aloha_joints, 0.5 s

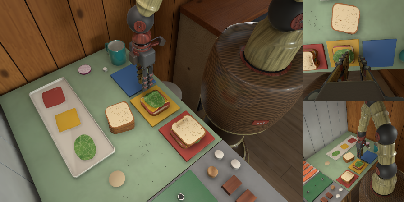R joints 89 16 29 111 4 24 -37, 43 -454 111, 3 0 -100, -83 -56 -3, 30. Torso joints 294. Base. Camera 616 -441 759, -59 2 -80, 4 100 0
[1.559, 0.281, 0.499, 1.946, 0.071, 0.419, -0.645, 0.23, 0.294, 0.000, 0.000, 0.000]

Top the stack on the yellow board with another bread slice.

[1.577, 0.501, 0.410, 1.647, 0.329, 0.690, -0.686, 0.21, 0.294, 0.000, 0.000, 0.000]
